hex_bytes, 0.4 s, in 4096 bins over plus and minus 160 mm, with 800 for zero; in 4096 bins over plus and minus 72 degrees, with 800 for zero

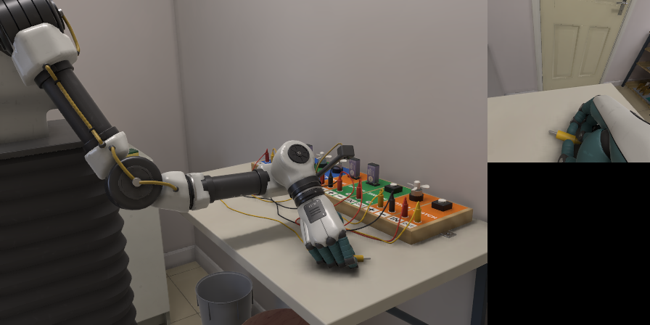R 180 406 708, 47 88 -5, -9 0 -100, 0, tips 18 35 105, 19 57 107, 7 43 71, -10 40 63, -21 39 56. Base. Camera 1261, -1 28 96, 100 5 0

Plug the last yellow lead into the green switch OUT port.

8CC7E16B07BC7B771AFFF8027EB8128018138138018017D08028047D97F88017E2800800800
